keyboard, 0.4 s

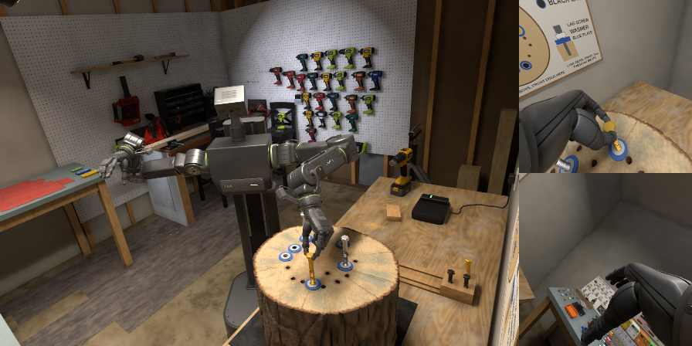R -553 376 1005, -9 77 -64, -10 -64 -76, 81, tips 13 -10 103, 18 89 104, 3 90 105, -11 90 102, -24 88 86. L 67 510 659, -33 90 -27, -59 2 80, 7, tips 12 -26 104, 13 -53 105, 6 -38 52, -9 -36 47, -18 -35 43. Base. Camera 1566, -5 38 92, 99 12 0

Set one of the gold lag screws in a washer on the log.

L> x1 thumb -2 12 3 index -1 -12 4
